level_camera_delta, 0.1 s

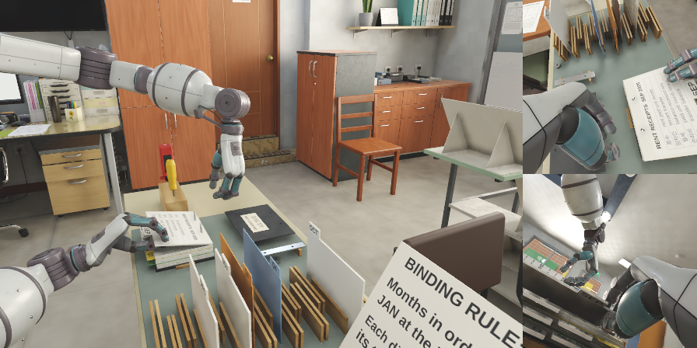R -268 483 850, 86 39 32, 38 -92 11, 1, tips 21 46 153, 34 67 154, 9 68 154. L -138 420 1027, -43 86 28, -49 -49 72, 18, tips 21 -39 153, 30 -77 154, 6 -77 155. Base. Camera 1351, -1 34 94, 100 2 0

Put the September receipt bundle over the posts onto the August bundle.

R500499500498499502501t500500499i500500500m501501500 L500500500t500501500i500500500m500499500 B500500500
